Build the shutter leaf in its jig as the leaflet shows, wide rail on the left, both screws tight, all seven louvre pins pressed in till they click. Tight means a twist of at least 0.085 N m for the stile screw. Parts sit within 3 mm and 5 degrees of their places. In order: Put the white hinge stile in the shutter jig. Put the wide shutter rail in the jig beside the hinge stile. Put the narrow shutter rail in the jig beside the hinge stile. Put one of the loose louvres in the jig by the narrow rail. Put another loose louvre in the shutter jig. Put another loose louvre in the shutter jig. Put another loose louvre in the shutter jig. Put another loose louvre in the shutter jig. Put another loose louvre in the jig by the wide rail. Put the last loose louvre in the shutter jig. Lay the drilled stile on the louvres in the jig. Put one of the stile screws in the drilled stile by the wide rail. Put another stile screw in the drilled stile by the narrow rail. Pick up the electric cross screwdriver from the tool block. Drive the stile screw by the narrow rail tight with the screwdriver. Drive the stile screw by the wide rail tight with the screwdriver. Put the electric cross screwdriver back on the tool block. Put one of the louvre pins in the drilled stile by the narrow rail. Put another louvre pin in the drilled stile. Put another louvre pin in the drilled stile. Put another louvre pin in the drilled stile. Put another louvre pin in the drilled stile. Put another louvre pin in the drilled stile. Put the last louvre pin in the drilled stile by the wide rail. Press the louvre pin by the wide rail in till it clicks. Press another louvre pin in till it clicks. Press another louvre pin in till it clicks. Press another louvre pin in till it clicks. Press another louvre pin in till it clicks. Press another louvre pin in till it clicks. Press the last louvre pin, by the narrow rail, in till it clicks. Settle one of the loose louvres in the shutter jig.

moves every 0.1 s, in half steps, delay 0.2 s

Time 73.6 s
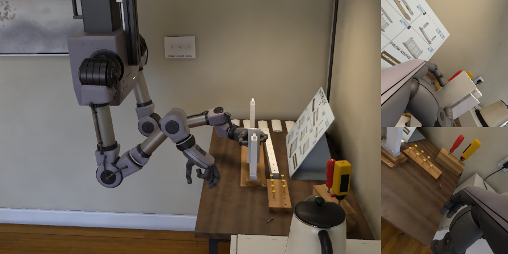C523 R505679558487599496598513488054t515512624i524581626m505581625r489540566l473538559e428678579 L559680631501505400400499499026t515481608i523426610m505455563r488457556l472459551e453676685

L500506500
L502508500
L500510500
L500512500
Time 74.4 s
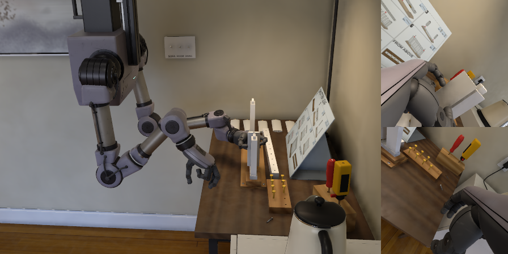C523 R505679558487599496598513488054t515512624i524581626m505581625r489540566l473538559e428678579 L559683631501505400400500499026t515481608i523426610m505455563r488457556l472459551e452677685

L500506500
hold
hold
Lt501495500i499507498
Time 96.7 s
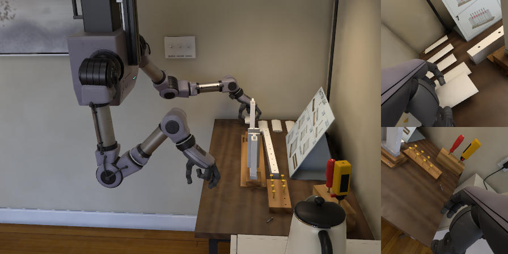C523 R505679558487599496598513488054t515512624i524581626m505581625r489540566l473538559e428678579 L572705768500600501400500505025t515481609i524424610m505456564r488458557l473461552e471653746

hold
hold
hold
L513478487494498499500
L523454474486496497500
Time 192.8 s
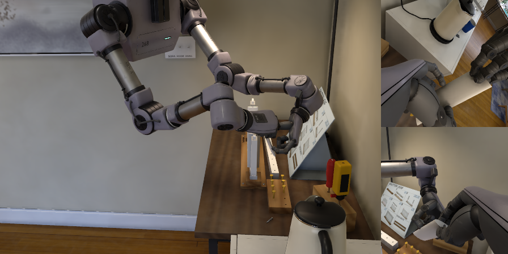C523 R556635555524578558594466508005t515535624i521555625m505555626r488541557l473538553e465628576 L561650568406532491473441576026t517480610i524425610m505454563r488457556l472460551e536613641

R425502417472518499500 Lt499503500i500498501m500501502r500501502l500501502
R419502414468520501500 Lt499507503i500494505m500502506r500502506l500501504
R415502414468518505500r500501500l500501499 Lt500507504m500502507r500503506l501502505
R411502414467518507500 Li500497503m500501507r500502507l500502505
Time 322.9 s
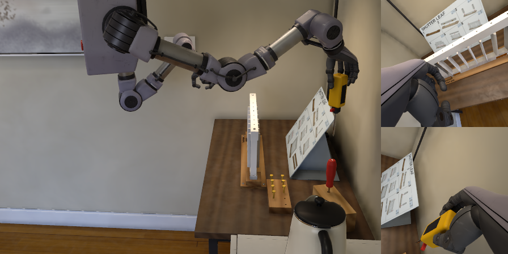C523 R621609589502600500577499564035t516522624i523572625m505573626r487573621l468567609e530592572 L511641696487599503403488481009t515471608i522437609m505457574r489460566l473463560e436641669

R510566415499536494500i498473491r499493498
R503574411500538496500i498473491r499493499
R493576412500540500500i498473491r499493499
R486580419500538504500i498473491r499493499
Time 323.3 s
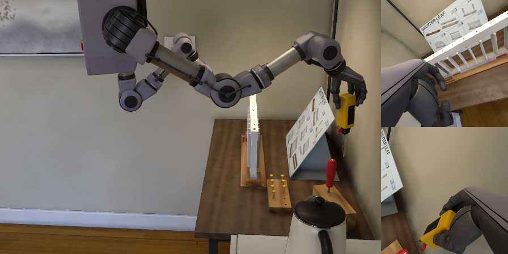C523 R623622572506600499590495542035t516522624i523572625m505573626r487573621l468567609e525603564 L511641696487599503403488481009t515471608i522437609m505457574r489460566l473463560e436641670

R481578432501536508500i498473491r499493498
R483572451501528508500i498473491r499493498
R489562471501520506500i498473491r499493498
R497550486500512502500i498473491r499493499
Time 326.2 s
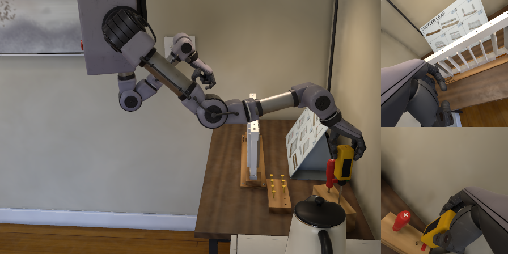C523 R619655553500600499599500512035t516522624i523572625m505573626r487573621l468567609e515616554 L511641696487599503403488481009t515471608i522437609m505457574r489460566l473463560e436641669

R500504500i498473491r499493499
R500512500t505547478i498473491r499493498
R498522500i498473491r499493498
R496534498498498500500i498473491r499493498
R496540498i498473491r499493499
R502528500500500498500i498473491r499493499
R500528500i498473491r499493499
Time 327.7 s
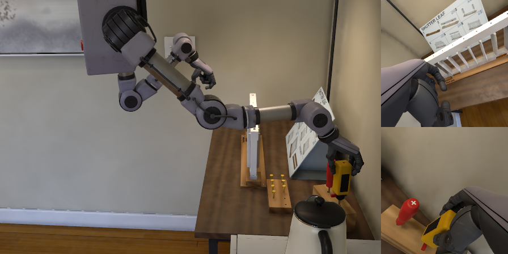C523 R618669553501600499599499512035t515522624i523572625m505573626r487573621l468567609e514617555 L511641696487599503403488481009t515471608i522437609m505457574r489460566l473463560e436641669

R502500500t502526493i500486497m500491498r499496499
Rt499500500i500499500m500499500r500500501
Rt500499500i500501500m500501500r500501500l500501500
Rr500501500
Ri500501500m500501500r500501500l500502500
Rt500501500i500501500m500501500r500502500l500502500
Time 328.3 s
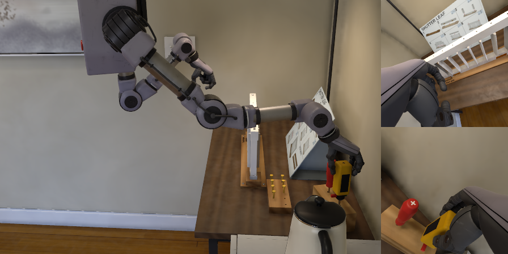C523 R619669553501600499599499512039t515519625i523573626m505573626r487574622l468567609e514616555 L511641696487599503403488481009t515471608i522437609m505457574r489460566l473463560e436641669

Rt500497499i500505500m500505500r500505500l499505500
Rt500492499i501509499m500508499r499508500l498510500
Rt500490500i501510500m500510500r499510500l497512500
Rt500491500i501510500m500510499r499511500l498510500
Rt500494500i501507500m500507500r499508500l498508500
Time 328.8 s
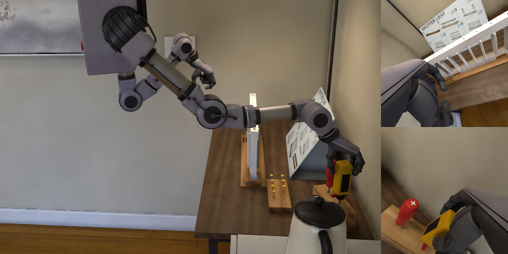C523 R619669553501600499599500512048t515516624i523579625m505579626r486579622l467573609e514616555 L511641696487599503403488481009t515471608i522437609m505457574r489460566l473463560e436641669

Rt500497500i500503500m500503500r500504500l499503501
Ri500499500m500499500r500499500l500501500
Rl500502500
R500490500i500498500m500498500r500498500
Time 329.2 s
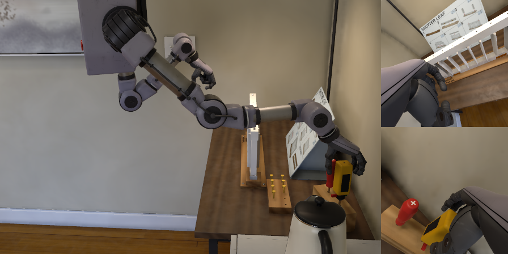C523 R619669553501600499599500512067t515507624i524589625m505589625r485590622l464585610e514616555 L511641696487599503403488481009t515471608i522437609m505457574r489460566l473463560e436641669

R500472500r500498500
R500454498
R500444498
R500442500
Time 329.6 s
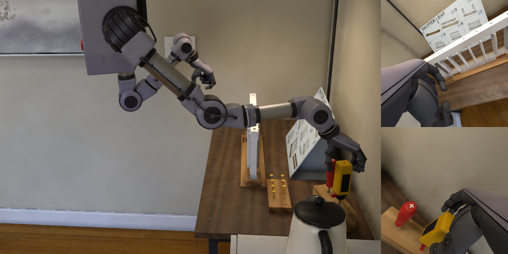C523 R619665553501600499599499512065t515507624i524587625m505586625r486587622l464587609e514617555 L511641696487599503403488481009t515471608i522437609m505457574r489460566l473463559e436641669

R500448502
R500464500
R500484500
R500496500
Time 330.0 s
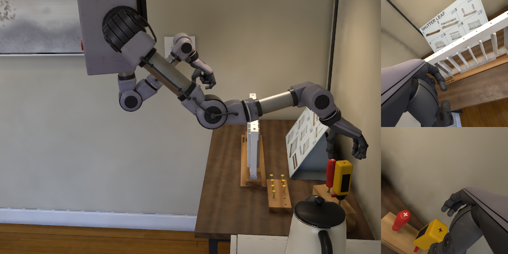C523 R619654553501600499599499512065t515507624i524587625m505586625r486587622l464587609e514616554 L511641696487599503403488481009t515471608i522437609m505457574r489460566l473463560e436641669

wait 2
Ri500501500m500499500
Rt500496501i500505501m500487496r501493499l500498500
Rt500489501i501512501m500467479r502473490l504481500
Rt500484499i501515499m500461461r503456466l509458487
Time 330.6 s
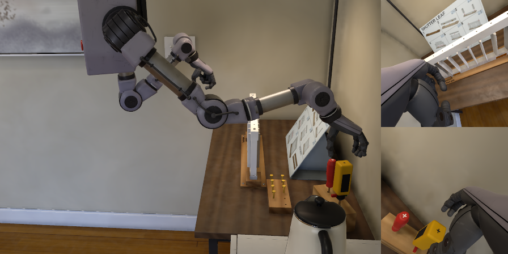C523 R618653553501600499599500512065t515507624i524587625m505586625r486587622l464587609e515616554 L511641696487599503403488481009t515471608i522437609m505457574r489460566l473463560e436641669

Rt501486498i501512498m500473459r502463450l509454463
Rr501482457l505472453
Rm500497490l501492467
Rm500500494l499502486
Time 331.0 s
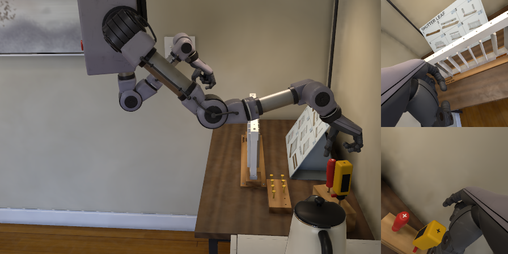C523 R618653553501600499599500512069t515490624i526604625m505544583r489540579l473538585e515616554 L511641696487599503403488481009t515471608i522437609m505457574r489460566l473463560e436641669

Rl500501495
hold
hold
R485502508502488500500t500503501i499493501
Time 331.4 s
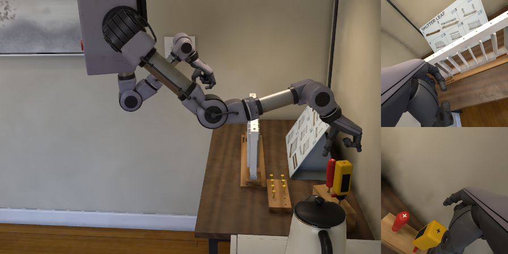C523 R618653553501600499599500512071t515488623i526605624m505544575r489540566l473537560e515616554 L511641696487599503403488481009t515471608i522437609m505457574r489460566l473463560e436641669

R469506515502474500500t500506501i499489501
R451516513502464502500t500509501i499488501
R440522506502458502500t500511500i499489500
R427534493502452502500t500511500i499490500
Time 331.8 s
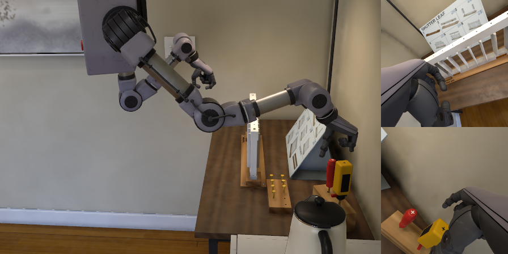C523 R614653555501600500597499525062t515492624i525596626m505544575r489540566l473537560e512618552 L511641696487599503403488481009t515471608i522437609m505457574r489460566l473463560e436641669

R420546484502448502500t500511500i499489500
R421552474500450502500t499511500i499490500
R428550467500454502500t500511500i499489500
R440544468500462500500t500511500i499489500
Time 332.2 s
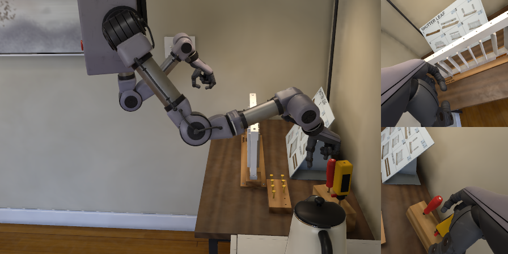C523 R599661553500600500582500557042t515506624i524582626m505544574r489540566l473537560e502625542 L511641696487599503403487481009t515471608i522437609m505457574r489460566l473463560e436641670

R453538471500470500500t500510500i499489500
R474522482500484500500t500508500i500495500
R491508493t500508500i500495500
Rt500499500
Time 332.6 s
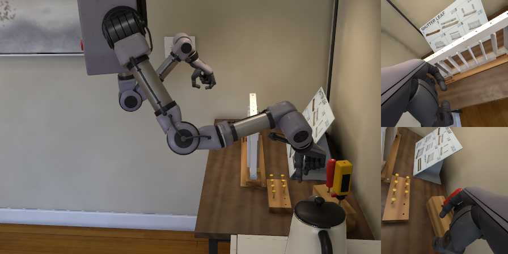C523 R587670547500600499565500576022t515519624i522569626m505544574r489540566l473537560e493627531 L511641696487599503403488481009t515471608i522437609m505457574r489460566l473463560e436641670

R500500500t501510498i499485496m500500498r500501498l500501499
Rt500501500i500499500m500499500r500501500l500501500
Rt500504500m500499500
Rt500505499i500499499 B501502504
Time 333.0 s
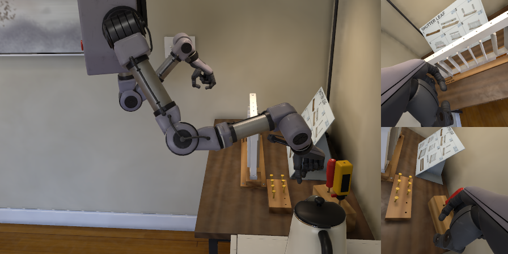C523 R587670547500600500565500576011t516526624i522559624m505544574r489540565l473538559e492627530 L511641696487599503403488481009t515471608i522437609m505457574r489460566l473463560e436641669

Rt501520494i498481492m500500497r500500497l500500498 B503506515
Rt499500500i500502500m500501500r500499500l500499500 B507513531
Rt499495502i501509503 B510519546
B513524557
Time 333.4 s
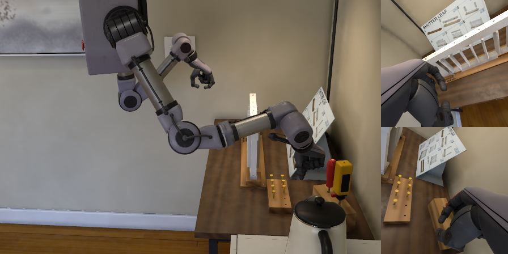C523 R589670552500600499563500578000t516537621i521552621m505543573r489541565l473538558e494627532 L509642700487599502403488479009t515471608i522437609m505457574r489460566l473463560e435641670

Rm500500501 B514528566
B515531571
B515531572
B514528566
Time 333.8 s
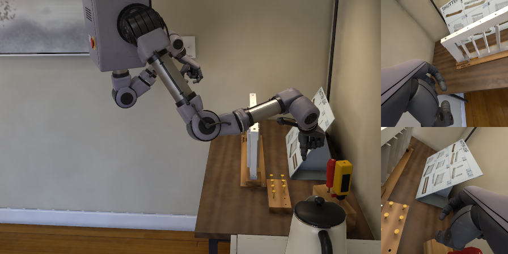C523 R599670592500600499548500588011t515528624i522565625m505544574r489540566l473537559e508627553 L495642723487599500408488462009t515471608i522437609m505457574r489460566l473463560e428641680

B512524558
B510520548
B507513533
B503506515
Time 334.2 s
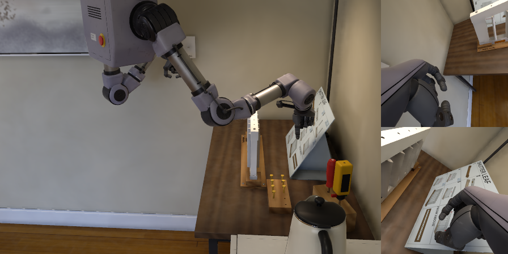C523 R602670637500600500531500595011t515528624i522565626m505544574r489540566l473537559e521627582 L475641746487599497417488445009t515471608i522437609m505457574r489460566l473463560e417641691

hold
hold
hold
hold
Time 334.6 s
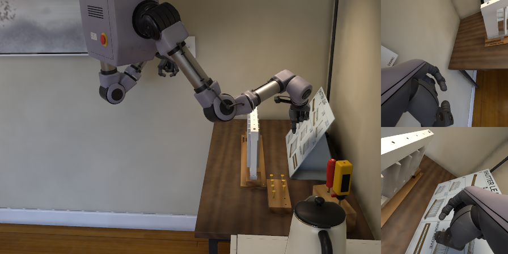C523 R602670646500600499527500596011t515528624i522565626m505544574r489540566l473537559e524627592 L470641750487599497420488442009t515471608i522437609m505457574r489460566l473463560e413641694

hold
R486516483500488498500
R473532467500474496500
R462548445502464496500
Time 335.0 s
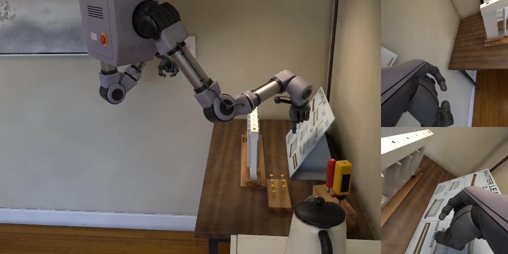C523 R602671646501600500526500597011t515528624i522565626m505544574r489540566l473537559e524627591 L470641750487599497420488442009t515471608i522437609m505457574r489460566l473463560e413641694

R457552436504460496500
R450558423505454493500
R443562417507450491500
R441558417509452489500
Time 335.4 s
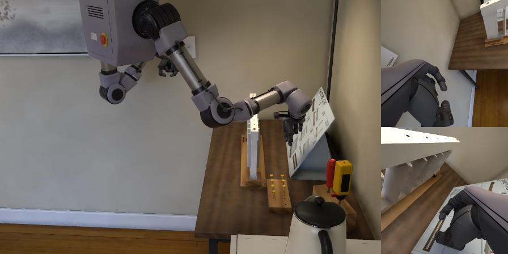C523 R593681635505600502499498600011t515528624i522565626m505544574r489540566l473537559e521627581 L470641750487599497420488442009t515471608i522437609m505457574r489460566l473463560e413641694

R444550427511456489500
R452542440509462491500
R461532454507470493500
R473520469506480495500
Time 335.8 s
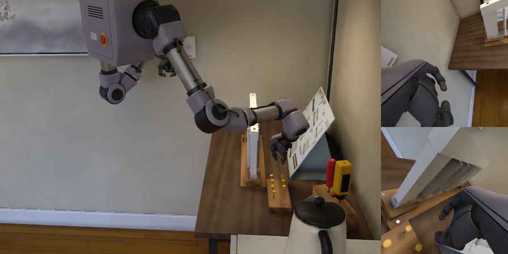C523 R582692618511599511466493594011t515528624i522565626m505544574r489540566l473537559e516624566 L470641750487599497420488442009t515471608i522437609m505457574r489460566l473463560e413641694

R482514480504488498500
R491508489502494498500
R495504494502496500500
R498502496
